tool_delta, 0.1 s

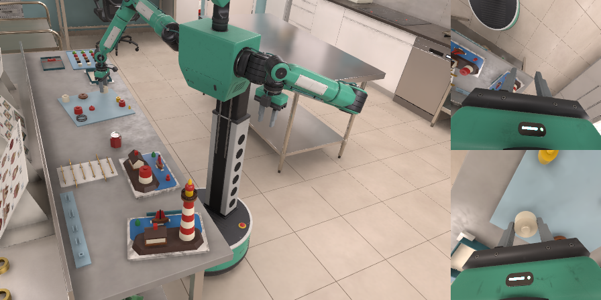R -638 1035 2070, 0 100 -1, -14 -1 -99, 47. L 219 673 1199, -1 100 1, 78 2 -63, 40. Base. Camera 1085, 6 56 82, 100 -10 0

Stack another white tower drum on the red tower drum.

R515530487500500496490 L500501500500500500500 B500500500
